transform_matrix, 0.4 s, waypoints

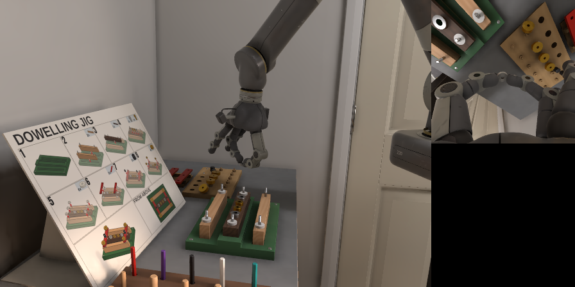R 473 -257 963, 5 -11 -99, 36 -92 12, 12, tips 0 -20 158, 30 113 166, 0 16 160, -30 113 166. Base. Camera 743 673 1243, -20 -95 -23, -98 20 2
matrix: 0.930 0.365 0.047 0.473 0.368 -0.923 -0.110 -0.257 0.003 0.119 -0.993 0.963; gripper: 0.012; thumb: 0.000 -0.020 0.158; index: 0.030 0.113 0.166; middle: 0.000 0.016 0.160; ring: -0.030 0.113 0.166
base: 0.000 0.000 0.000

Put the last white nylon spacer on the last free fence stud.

matrix: 0.930 0.366 0.028 0.451 0.367 -0.927 -0.079 -0.154 -0.003 0.083 -0.997 0.963; gripper: 0.000; thumb: 0.000 -0.019 0.157; index: 0.030 0.113 0.165; middle: 0.000 0.013 0.159; ring: -0.030 0.114 0.166
